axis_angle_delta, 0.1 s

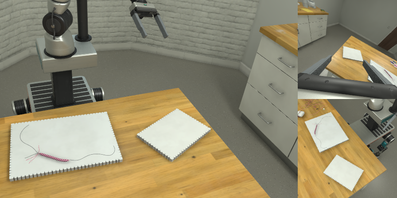R 251 396 283, 84 13 -53, 30 -92 24, 128. Camera 1474 -208 904, -73 36 -59, 39 92 9

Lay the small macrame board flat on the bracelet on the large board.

position: 3.5 -0.7 -1.9; rotation: 0.22 0.80 -0.55 3.7
